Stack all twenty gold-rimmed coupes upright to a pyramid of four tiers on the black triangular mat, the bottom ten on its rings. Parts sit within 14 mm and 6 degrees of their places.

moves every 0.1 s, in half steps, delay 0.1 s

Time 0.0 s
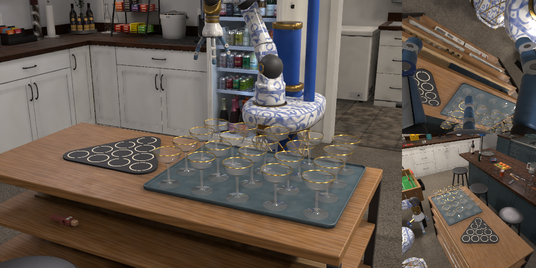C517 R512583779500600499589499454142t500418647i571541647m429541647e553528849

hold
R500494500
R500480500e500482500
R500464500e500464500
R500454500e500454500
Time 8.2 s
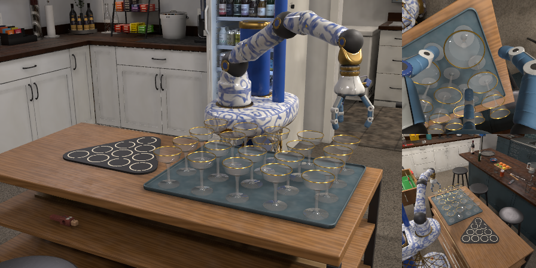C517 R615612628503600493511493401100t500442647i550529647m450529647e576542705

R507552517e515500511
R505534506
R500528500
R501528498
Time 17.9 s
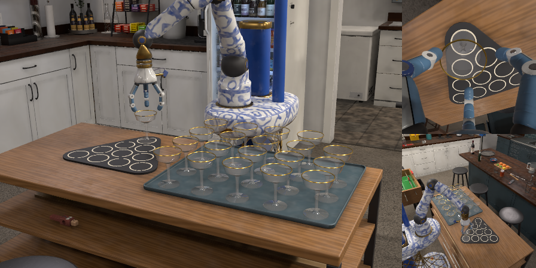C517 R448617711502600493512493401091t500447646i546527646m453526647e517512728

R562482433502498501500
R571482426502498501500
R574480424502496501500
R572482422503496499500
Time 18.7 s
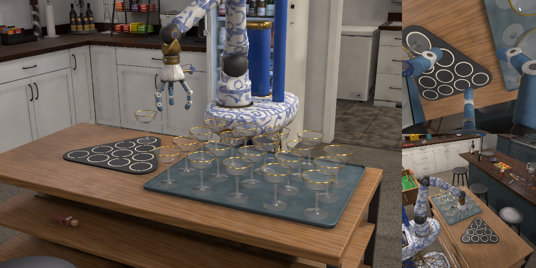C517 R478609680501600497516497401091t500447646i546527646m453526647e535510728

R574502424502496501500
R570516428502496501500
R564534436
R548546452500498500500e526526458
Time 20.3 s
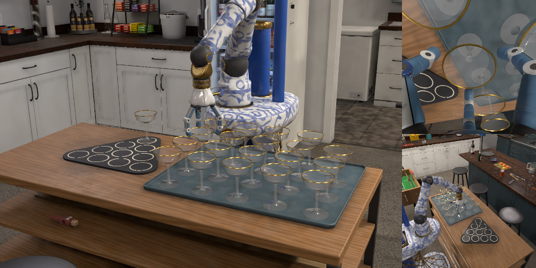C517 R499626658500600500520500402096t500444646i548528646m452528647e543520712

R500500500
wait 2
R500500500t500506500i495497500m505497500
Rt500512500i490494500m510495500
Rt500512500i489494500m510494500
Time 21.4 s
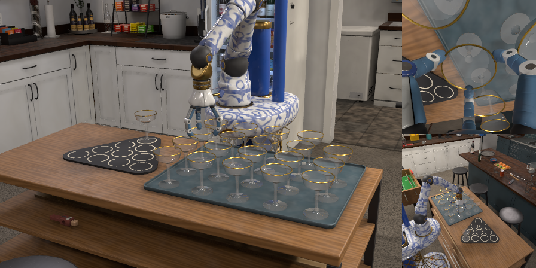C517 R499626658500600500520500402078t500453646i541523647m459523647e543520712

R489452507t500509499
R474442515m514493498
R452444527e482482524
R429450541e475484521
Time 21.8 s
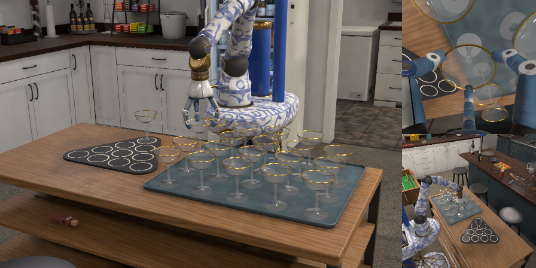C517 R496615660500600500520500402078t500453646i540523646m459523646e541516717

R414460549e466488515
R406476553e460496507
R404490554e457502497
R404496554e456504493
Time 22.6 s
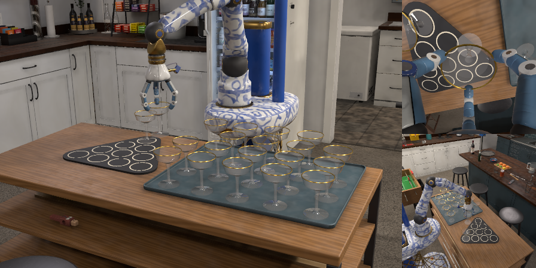C517 R456608682500600500520500402078t500453646i540523646m459523646e522516717

R405504557500502500500
R407514557
R416526556
R427538553501500503500e445530489
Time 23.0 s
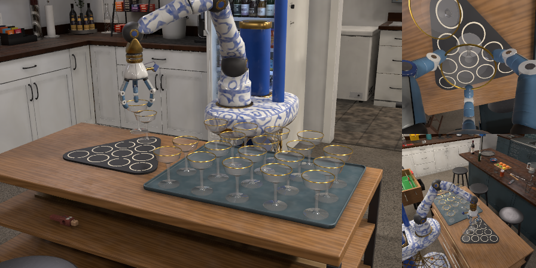C517 R436610694501600500519499402078t500453646i541523646m459523646e508521715

R447542542e455528488
R467540525e469522491
R486528512
R496512505
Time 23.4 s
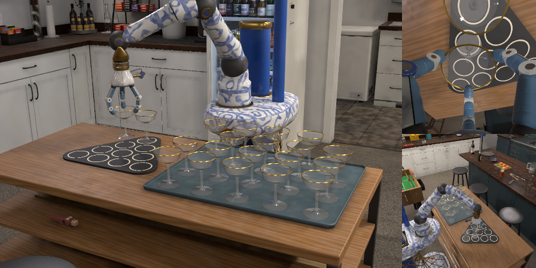C517 R426619702501600500519500402078t500453646i541523646m459523646e500526713

hold
hold
R500500500
R500504500
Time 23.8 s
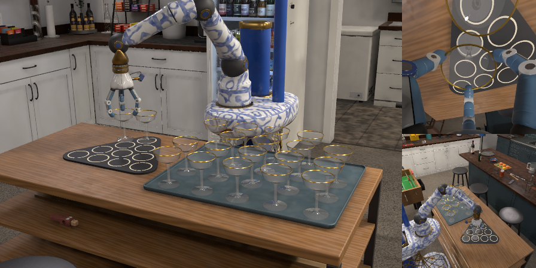C517 R425620702500600500519500402078t500453646i541523646m459523646e500526713

R501508498
R501510498
R501510498
R500510500
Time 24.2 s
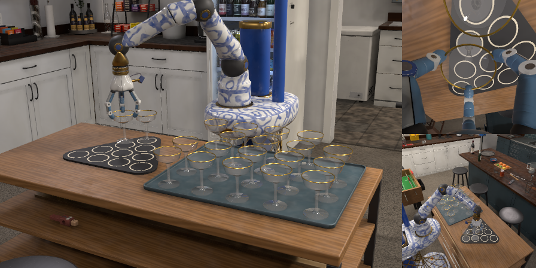C517 R426622702500600500519500402078t500453646i541523646m459523646e500527713

R500510500
R500510500
R500508500
R500506500
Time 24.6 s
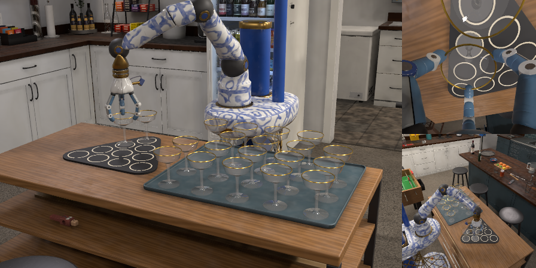C517 R425625702500600500519500402078t500453646i541523646m459523646e499528712

R500504500
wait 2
Rm513494498
R500500500t500504499i494496499m506497499
Rt500499500i500500501m500500501
Ri501501500m499500500
Rt500499500i501501500m499501500
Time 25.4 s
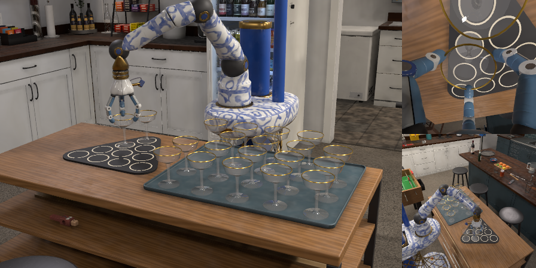C517 R425625702500600500519500402082t500451646i543524647m458524647e499528712

Rt500498500i501501500m498501500
Rt500497500i502502500m497502500
Rt500496500i503502500m497502500
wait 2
Ri501501500
R500488500
R500470500
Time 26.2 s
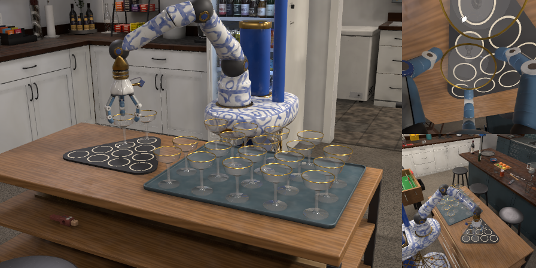C517 R426625702500600500519500402090t500447646i546526647m455526647e499528712

R504464493
R512472483498498499500
R520480462
R531484440498496499500
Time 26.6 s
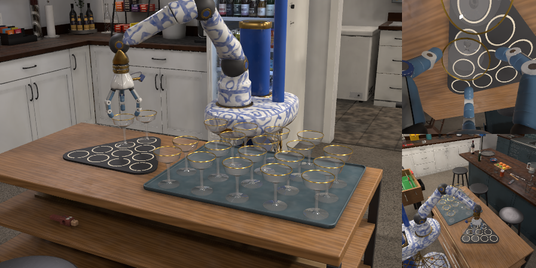C517 R427619699500600499520499402090t500447646i546526647m455526647e502525713

R541488423497496501500e533500481
R548488412496496501500e538502478
R550488407496496501500e536502480
R550488405496494501500e531504480
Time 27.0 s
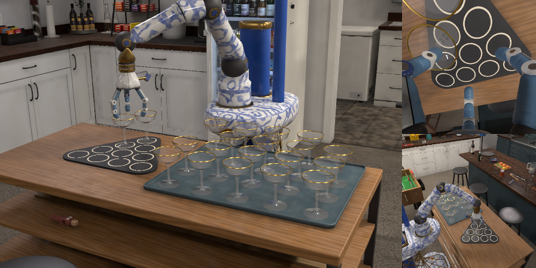C517 R436616682499600497523498403090t500447646i546526647m455526647e510526709

R550488405496494501500e529508480
R550488405496494501500e527510479
R550486405496494501500e524514478
R550488407494496500500e522516475
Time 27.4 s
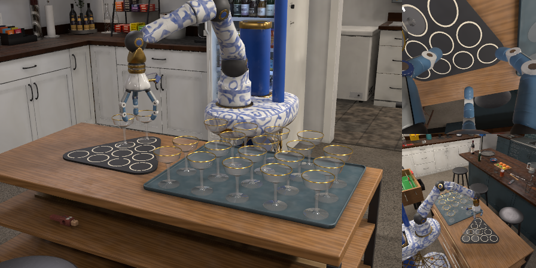C517 R447613661499600495527495404090t500447646i546526647m455526647e515528704

R550488407494496500500
R550488405496494501500
R550488405496494501500
R550490407494494500500
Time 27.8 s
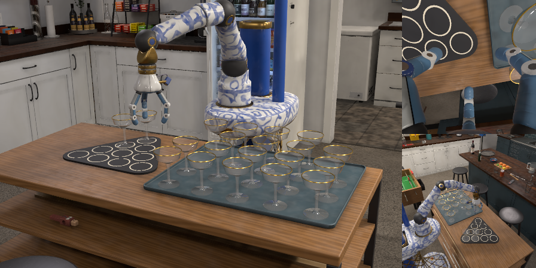C517 R458610641499600492531493405090t500447646i546526647m455526647e519533698

R550492407493496502500
R548500404493496502500
R543514407496494501500
R535528419496494501500
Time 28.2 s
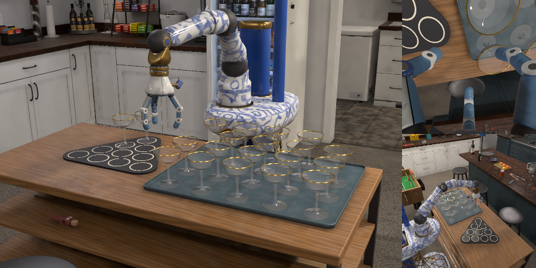C517 R468610620498599489534490406090t500447646i546526647m455526647e518544691

R527536439494496500500
R516536463
R507526483
R500512494
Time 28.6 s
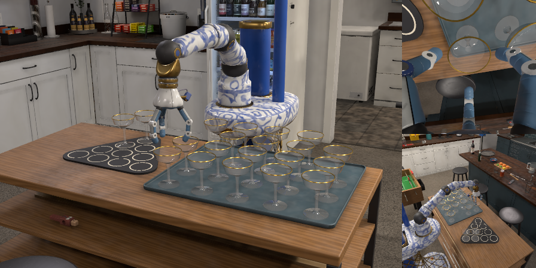C517 R474617609498599487536488407090t500447646i546526647m455526647e517552687

hold
hold
R500500500m499501500
R500514500500498500500t500497500i503502500m497502500
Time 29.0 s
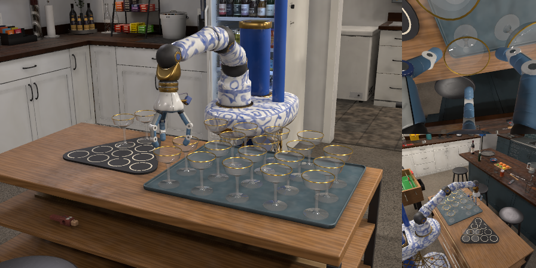C517 R474618608498599486536488407090t500447646i546526647m455526647e517552687

R497530501e508512494
R496536499
R499534497
R498526499
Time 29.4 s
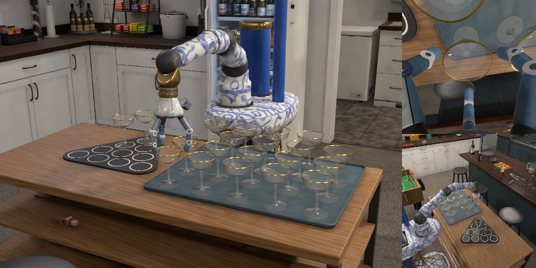C517 R473624608498599486537488408096t500444646i549528647m452528647e517555685

R498516499
R500508500
hold
hold
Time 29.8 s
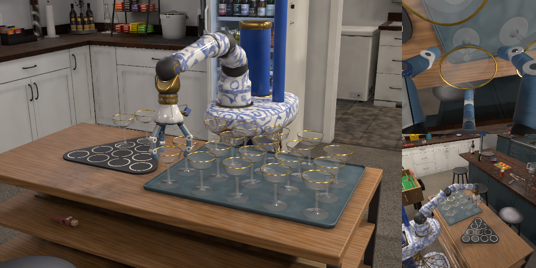C517 R473627608498599486537488408096t500444646i549528647m452528647e518556685

hold
Rt500507500i495498500m505497500
Rt500512500i491495500m510495500
Rt500512500i490494500m510494500
Rt500501500i499499500m501500500
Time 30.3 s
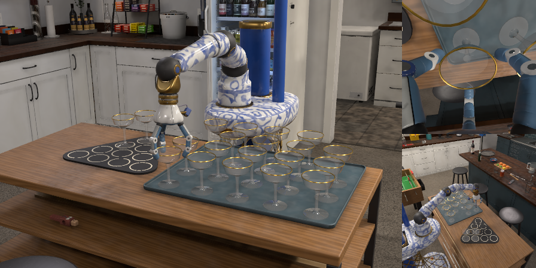C517 R473627608498599486537488408079t500454647i541524647m459524647e518556685

Rt500502499i496498499m505497499
Rt500507499i491495498m510493498
Rt500511498i487492497m515491497
Ri489494498m513492498
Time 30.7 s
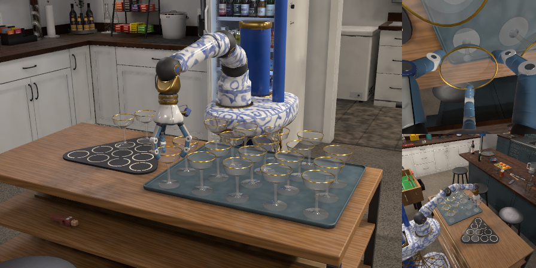C517 R473627608498599486537488408075t500454646i539522646m461524646e518556685

R500488500
R500470500t500510499
R496460505
R490462512m511491498
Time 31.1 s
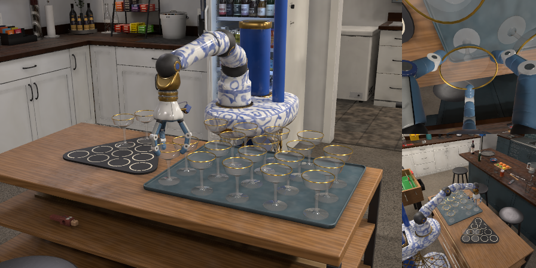C517 R473622608498599486537488408075t500454646i538522646m461524646e517554686

R477470528
R461478546
R446484565
R436484579
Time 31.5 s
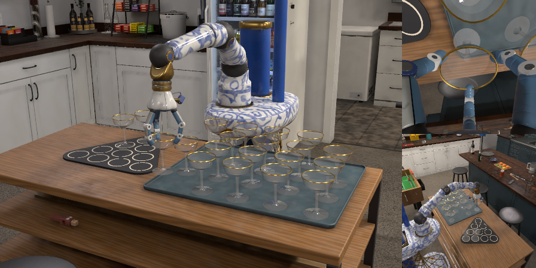C517 R465617617498599486537487408075t500454646i538522646m461523646e516546690

R430484585e487458529
R429484587
R430484585
R430484585
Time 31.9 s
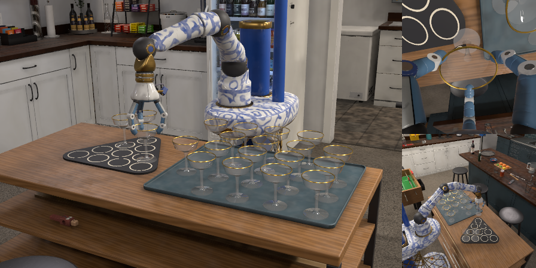C517 R450614635498599485537487408075t500454646i538522646m461523646e512537697

R430484585
R430484585
R430484585e467490525
R430486585i491493499
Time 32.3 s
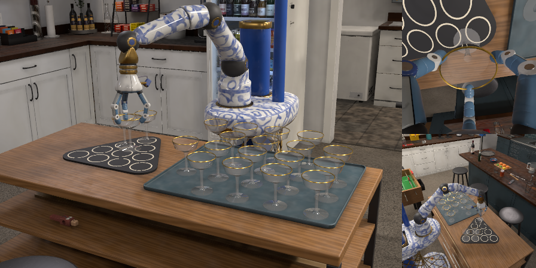C517 R435611654498599485537487408075t500454646i538522646m461523646e505533704

R430486585
R429486587
R430490585503502499500
R430500585
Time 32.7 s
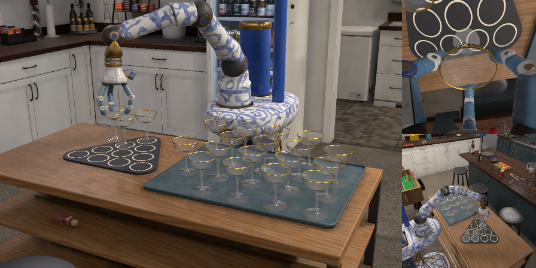C517 R420609672498599486537488408075t500454646i539522646m461523646e495532710

R433516580e454514519
R443532570e460518515
R459540552e467520511
R473540534e477518506
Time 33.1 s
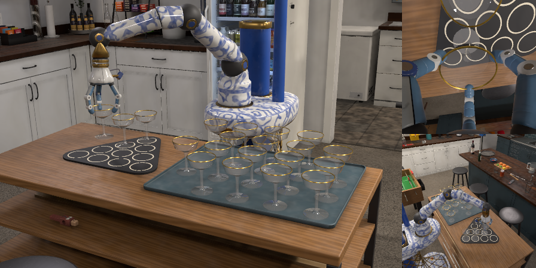C517 R407615687498599486536488408075t500454646i539522646m461523646e486536714

R487530515
R496512505
Ri490494498m511490498
R502498501
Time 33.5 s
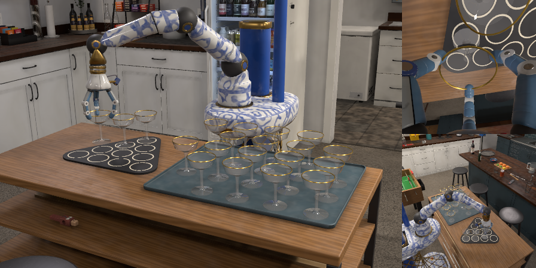C517 R405619689498599486536488408075t500454646i539522646m461523646e484538714

hold
R500502500
R500506500
R500510500
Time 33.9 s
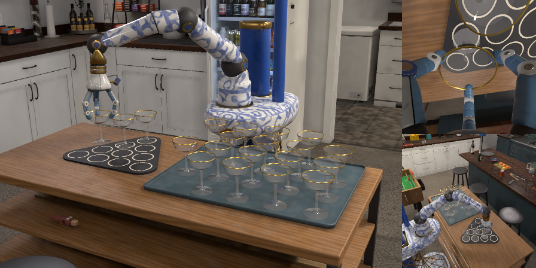C517 R406619689498599486536488408075t500454646i538522646m460523646e484538714

R500510500
R500510500
R500510500
R500510500502500501500
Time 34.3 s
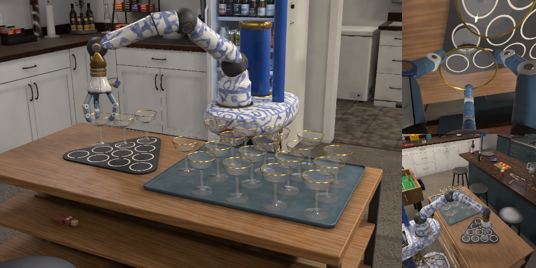C517 R405622689498599486536488408075t500454646i538522646m460523646e484539714

R500510500
R500510500
R500510500
R500510500
